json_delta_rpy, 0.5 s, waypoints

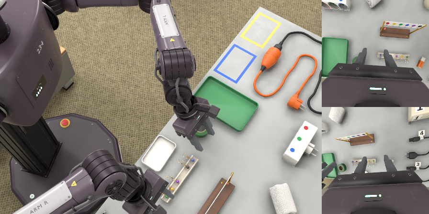R 542 -221 158, 42 10 -90, -32 -91 -25, 51. L 602 -4 139, 46 -16 -88, -34 -94 0, 50. Camera 620 -456 1176, -14 44 -89, 96 28 -1

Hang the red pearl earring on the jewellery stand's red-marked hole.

{"done": true}
